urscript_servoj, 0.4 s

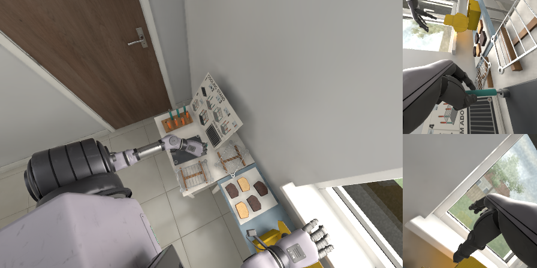R joints -25 3 140 158 40 -165, 427 -211 1128, 62 -24 -74, 75 -7 65, 96, tips 15 -12 123, 26 105 124, 5 106 125, -16 106 122, -40 102 103. L joints -24 26 103 87 -32 -126, 383 288 887, 74 3 -67, -21 96 -19, 2, tips 15 -34 124, 21 -56 125, 5 -45 63, -12 -43 55, -28 -40 50. Torso joints 630. Base. Head 55 65. Camera 195 50 1722, 24 35 -90, 82 -57 0
servoj([-0.4368, 0.0486, 2.4443, 2.7544, 0.6951, -2.8816]) # right
rq_move(0) # right
set_thumb([0.015, -0.012, 0.123]) # right
set_index([0.026, 0.105, 0.124]) # right
set_middle([0.005, 0.106, 0.125]) # right
set_ring([-0.016, 0.106, 0.122]) # right
set_little([-0.040, 0.102, 0.103]) # right
servoj([-0.4253, 0.4520, 1.7969, 1.5158, -0.5627, -2.1916]) # left
rq_move(250) # left
set_thumb([0.015, -0.034, 0.124]) # left
set_index([0.021, -0.056, 0.125]) # left
set_middle([0.005, -0.045, 0.063]) # left
set_ring([-0.012, -0.043, 0.055]) # left
set_little([-0.028, -0.040, 0.050]) # left
set_torso([0.630])
set_base([0.000, 0.000, 0.0000])
set_head([0.9664, 1.1269])

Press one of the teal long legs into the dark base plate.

servoj([-0.4280, 0.4582, 1.8056, 1.5105, -0.5604, -2.1787]) # left
rq_move(253) # left
set_thumb([0.021, -0.055, 0.116]) # left
set_index([0.019, -0.035, 0.115]) # left
set_ring([-0.012, -0.042, 0.056]) # left
set_little([-0.027, -0.039, 0.051]) # left
set_head([0.9634, 1.1272])
